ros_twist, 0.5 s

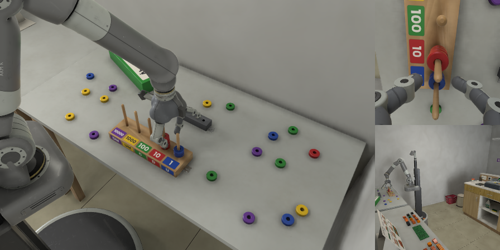R 471 -134 108, 1 -4 -100, 97 26 0, 46, tips 0 -36 176, 30 121 161, 0 33 178, -30 118 162. Base. Camera 94 -692 880, 43 53 -73, 77 -64 -2

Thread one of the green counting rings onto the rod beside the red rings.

twist: {linear: {x: 0.059, y: -0.201, z: -0.070}, angular: {x: 0.05, y: 0.00, z: 0.00}}
gripper: {position: 0.047}
thumb: {thumb_x: 0.000, thumb_y: 0.000, thumb_z: 0.000}
index: {index_x: 0.000, index_y: 0.005, index_z: -0.004}
middle: {middle_x: 0.000, middle_y: 0.002, middle_z: 0.000}
ring: {ring_x: 0.000, ring_y: 0.010, ring_z: -0.007}
cmd_vel: {linear: {x: 0.000, y: 0.000}, angular: {z: 0.000}}
